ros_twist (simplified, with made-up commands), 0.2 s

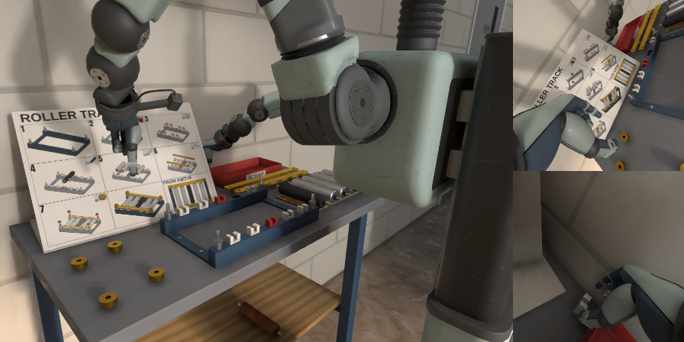R 692 -12 49, 11 30 -95, 96 23 18, 29, tips 13 11 104, 12 68 105, 5 37 62, -8 34 56. L 400 337 192, 0 -1 -100, -91 42 0, 29, tips 13 -11 104, 12 -67 105, 5 -37 62, -8 -34 55. Base. Camera -191 614 375, 67 -68 -29, -71 -71 2

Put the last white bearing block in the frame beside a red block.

right_twist: {linear: {x: -0.001, y: 0.004, z: -0.059}, angular: {x: 0.00, y: 0.00, z: 0.00}}
right_gripper: {position: 0.018}
right_thumb: {thumb_x: 0.000, thumb_y: 0.036, thumb_z: 0.000}
right_index: {index_x: 0.000, index_y: -0.036, index_z: 0.000}
right_middle: {middle_x: 0.000, middle_y: 0.000, middle_z: 0.000}
right_ring: {ring_x: 0.000, ring_y: 0.000, ring_z: 0.000}
left_twist: {linear: {x: 0.000, y: 0.000, z: 0.000}, angular: {x: 0.00, y: 0.00, z: 0.00}}
left_gripper: {position: 0.029}
left_thumb: {thumb_x: 0.000, thumb_y: 0.000, thumb_z: 0.000}
left_index: {index_x: 0.000, index_y: 0.000, index_z: 0.000}
left_middle: {middle_x: 0.000, middle_y: 0.000, middle_z: 0.000}
left_ring: {ring_x: 0.000, ring_y: 0.000, ring_z: 0.000}
cmd_vel: {linear: {x: 0.000, y: 0.000}, angular: {z: 0.00}}
